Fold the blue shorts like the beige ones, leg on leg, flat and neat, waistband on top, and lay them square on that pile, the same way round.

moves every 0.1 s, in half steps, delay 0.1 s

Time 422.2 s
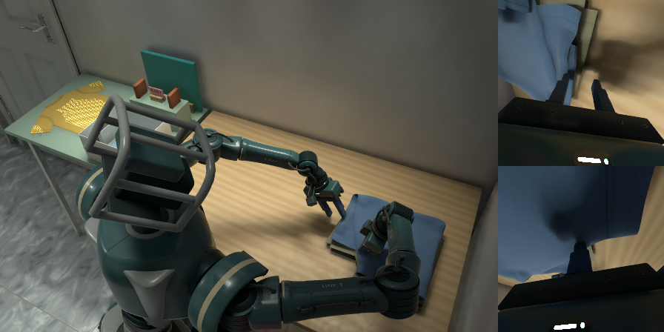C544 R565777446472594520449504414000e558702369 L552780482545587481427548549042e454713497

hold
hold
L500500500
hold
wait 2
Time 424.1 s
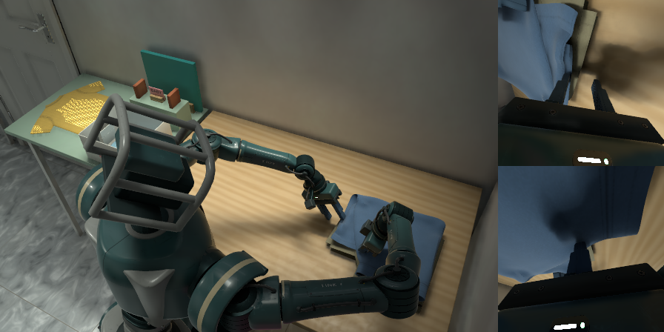C544 R565777446472594520449504414000e558702369 L551782481547586480427550546043e453714498

L492506485
L492506485
L492506485
L493506488
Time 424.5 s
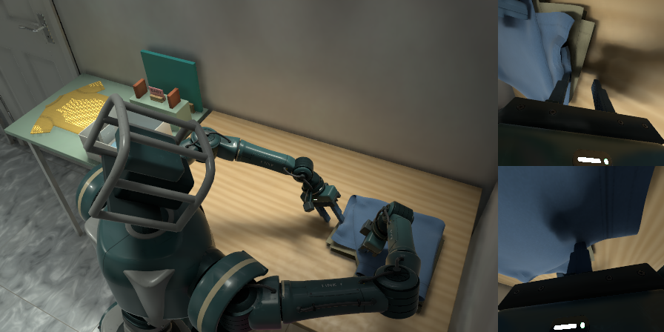C544 R565777446472594520449504414000e558702369 L550782479547586480427551546043e452713498

L493506488
L494506490
L494506490
hold
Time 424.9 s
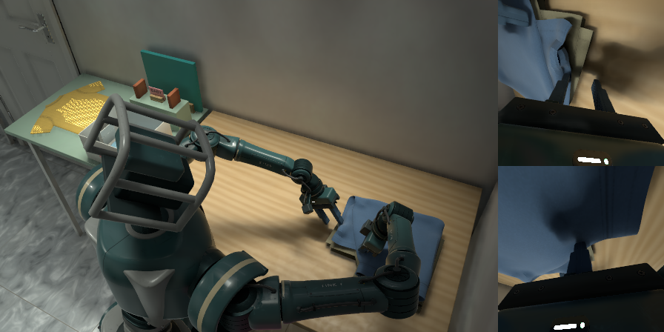C544 R565777446472594520449504414000e558702369 L549782477547586480427550546043e452712499

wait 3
L497502496
L497498496
L496492500
L492486503
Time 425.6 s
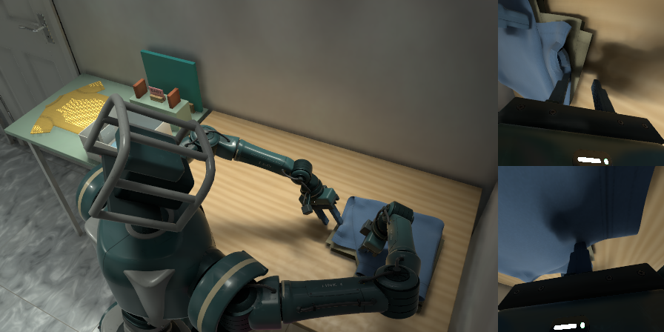C544 R565777446472594520449504414000e558702369 L548782476547586480427550547042e452712499

L488480501
L486476498
L485476495
L486478493
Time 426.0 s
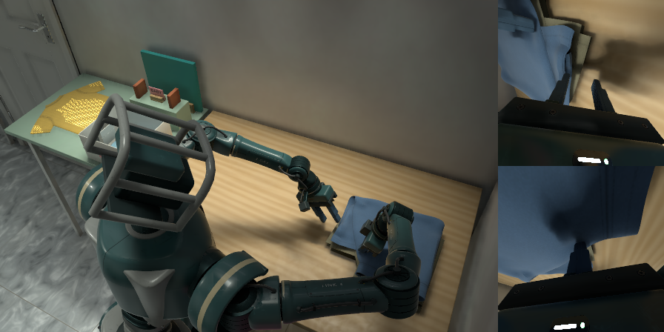C544 R565777446472594520449504414000e558702369 L546779476546586480427550547042e449708502

L490488493
hold
hold
hold
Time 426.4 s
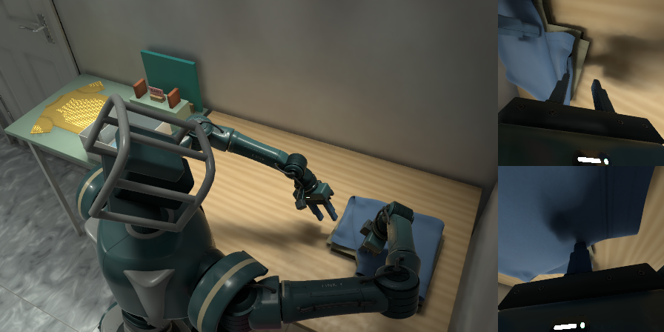C544 R565777446472594520449504414000e558702369 L544775475546586480427550547042e448706504

hold
L501508489497496501500
L501516478496492500500
L500520471496492500500
L501520474496492500500
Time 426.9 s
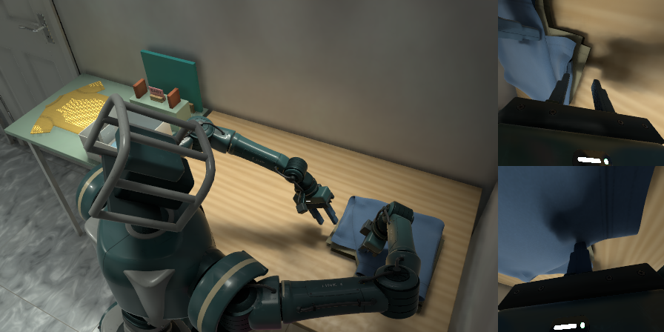C544 R565777446472594520449504414000e558702369 L544777472547586480425551543042e448706503

L501516483
L501514494
L503514499
L503514499
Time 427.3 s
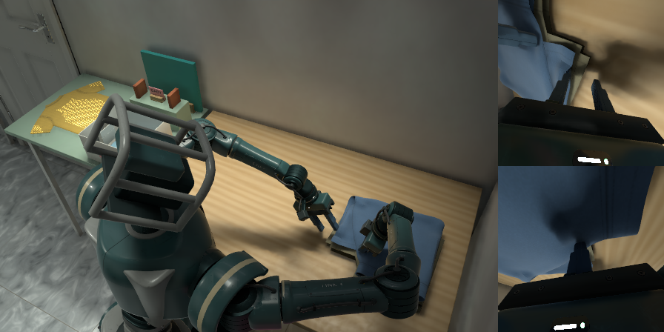C544 R565777446472594520449504414000e558702369 L544780469548586480424552540042e450707502

L503514499
L502512501
L502508501
hold
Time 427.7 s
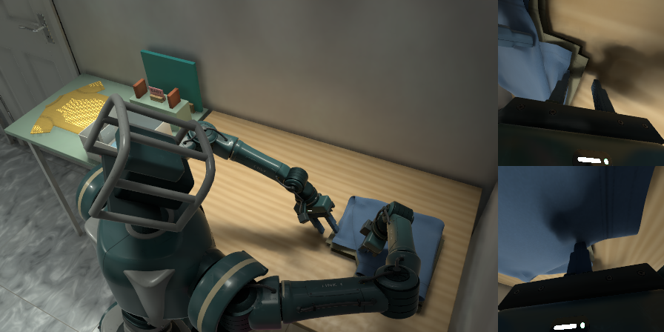C544 R565777446472594520449504414000e558702369 L544783469548585480425552540042e450709501

L497506501499500502500
L493506501
L490504502
L490504502
L490502502
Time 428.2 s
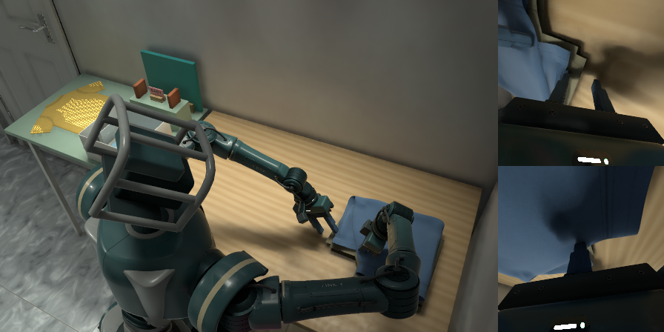C544 R565778446472594520449504414000e558702369 L544783469548585479424552540043e449709502

L490502502
hold
hold
hold
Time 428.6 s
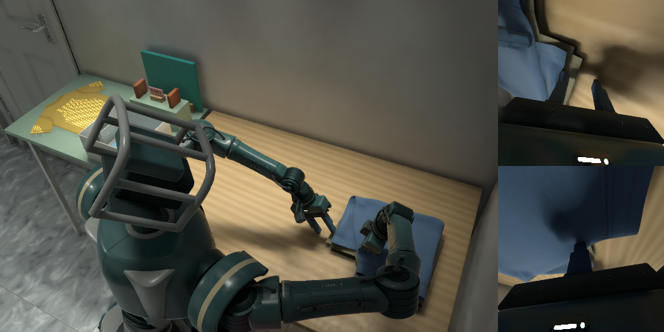C544 R565778446472594520449504414000e558702369 L542783469548586479424552540043e448709503

R504482497 L492486503
R507460494e500478491 L486472507
R511448494e499470488 L485466508
R511448494498500499510 L481470507
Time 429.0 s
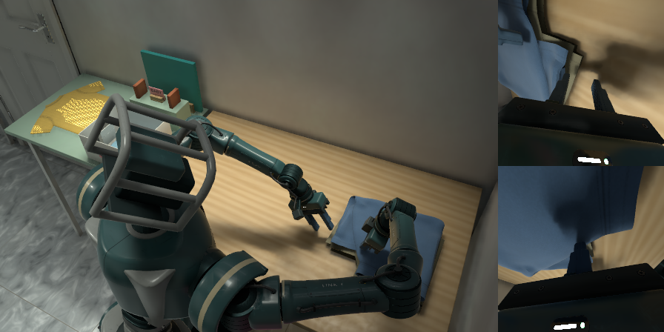C544 R566772446472594520449503414000e558700368 L540779470547586480424551540042e447707504

R511450494497500496506 L481472509498500499500
R511452496498500495508 L480472506497500496503
R512454497497500492500 L478474505498498495500
R513454495495500491509 L476476504498498495500
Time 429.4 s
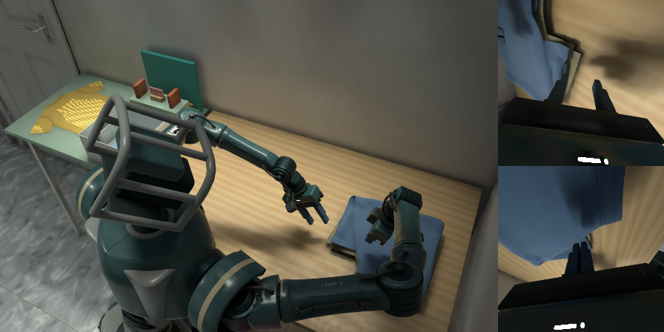C544 R568762445475595519449504414006e558694366 L536773472549585479425553539045e442702508

R513456495494500489500 L476476504496500494500
R513458495493500486507 L475476501495500491503
R513458495492500483500 L473478501494498490500
R513460495491500482508 L471480500492496489500
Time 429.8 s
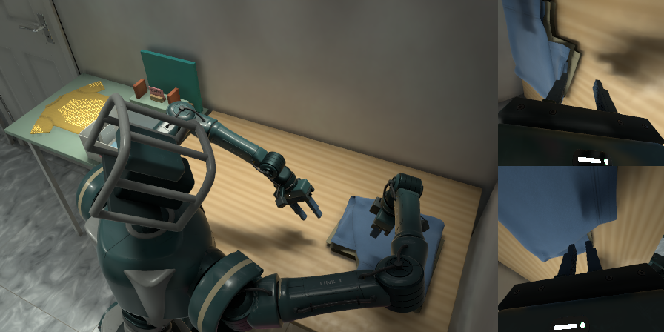C544 R571753444482597516449505414019e557689365 L531769472553582477427558538048e435699512

R513460495490500480500 L470480497493498488500e458492520
R513462495490500480510 L470480497492498485505e456494519
R513464495489500477500 L469482496492498485500e451498519
R515466496488502474512 L467486495490496484503e447508519
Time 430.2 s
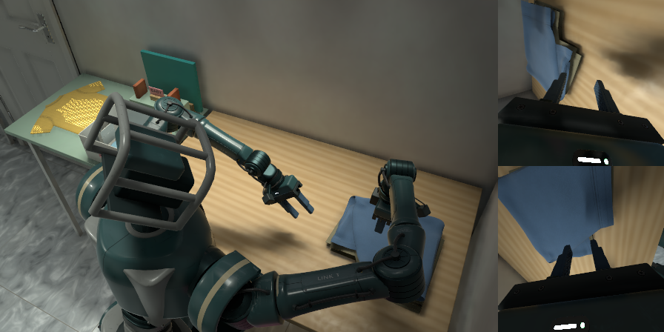C544 R574743442499600508450506414037e556682366 L524764472562574474434568532053e426697516

R515466496487502472500 L467486495488496483500
R515468496487500472515 L465486495489498481504
R515470496486500469500 L463488494489498481500
R515474496486502469500 L466492493489498481500
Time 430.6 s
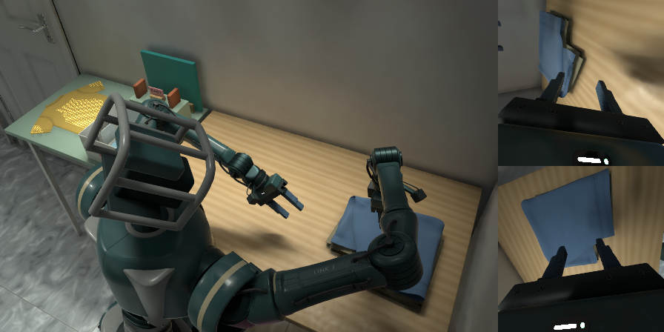C544 R577736441519598498450508413060e554676369 L516760471572563470442578525060e414701520

R510484498491500481500 L478496496493498488500
R505494498496500494500 L492498498
hold
hold
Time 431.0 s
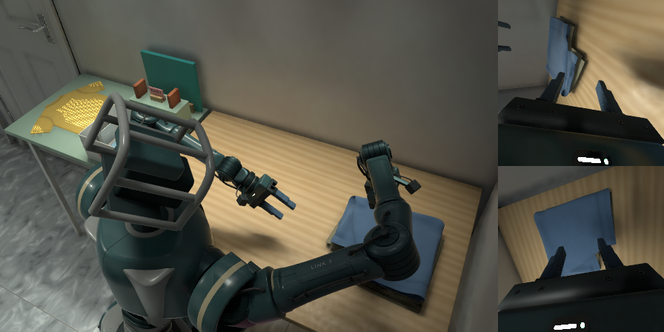C544 R579733441531595492451509413061e552673372 L512759471576556468448583521060e405707521

R490496493500500500506 L490492498499500502506
R481492484500500500514 L478482494501500503515
R474486476 L471476491503500504500
R471484473500500500515 L468472489504500506515
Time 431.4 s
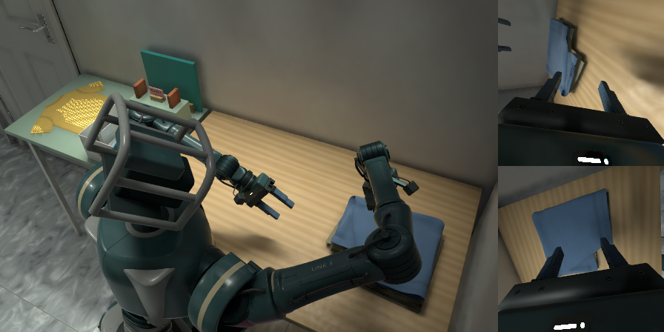C544 R576732438531595492451509413074e552672370 L509757470576557468447582521074e404706522

R470482470 L463468489503500508500
R467480467500500500512e491486467 L461466488503500508511
R465480466 L461466488504500506500e476462500
R464482468499500502510 L459466488504500506510e471464500
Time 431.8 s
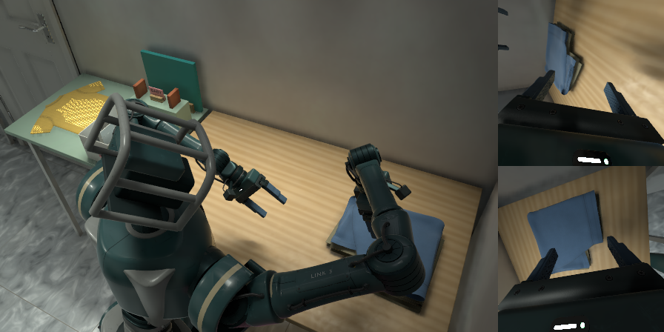C544 R570729433531595492451509413094e551670363 L503751468573561470443579522094e398701522

R468482469 L461466488504500506500
R472484471500500500506 L466470488504500506507
R474484475 L471474491502500505500
R478488481 L477480493500502504500
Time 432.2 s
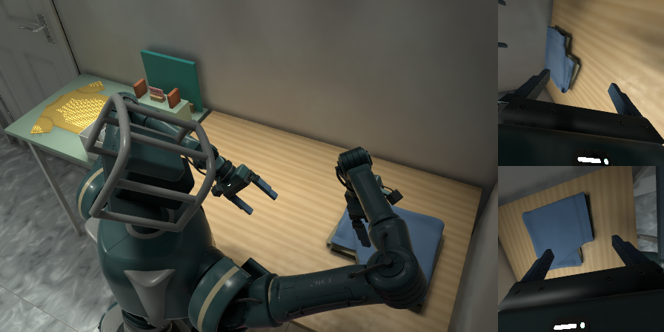C544 R562724426531595493451509413110e550669356 L493743465570565472439576525110e393694521

R487494490 L486488496501502503500
hold
hold
L502500501
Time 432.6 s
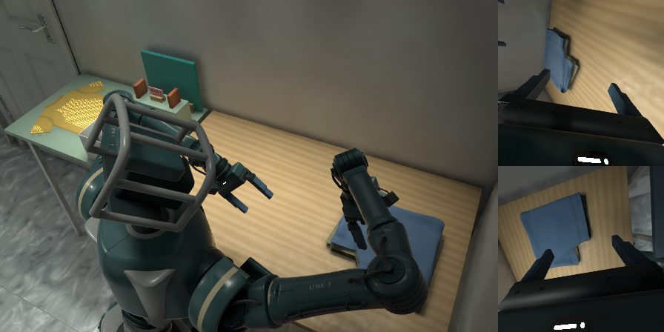C544 R560723424531595493451509413110e550669354 L491741464569567472438575525110e390692521

hold
hold
hold
hold
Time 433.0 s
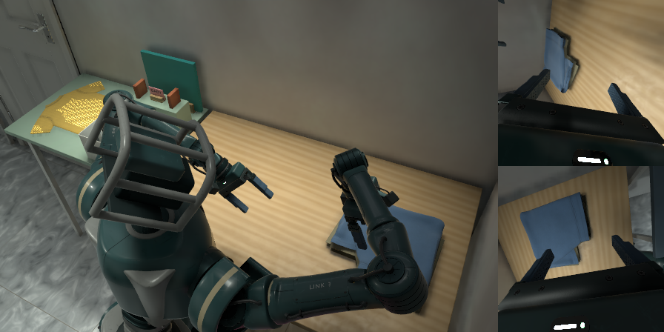C544 R560723424531595493451509413110e550669354 L491741465569567472438575525110e390692521

hold
hold
hold
hold
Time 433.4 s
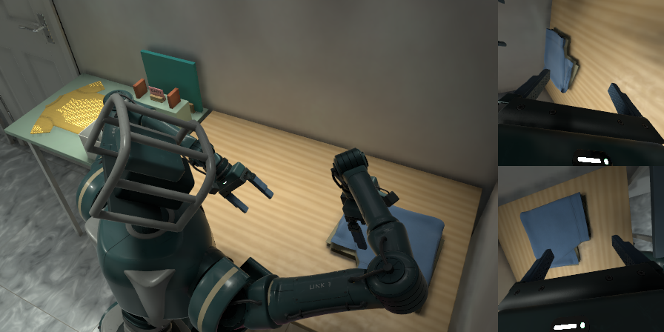C544 R560723424531595493451509413110e550669354 L491741465569567472438575525110e390692521

done
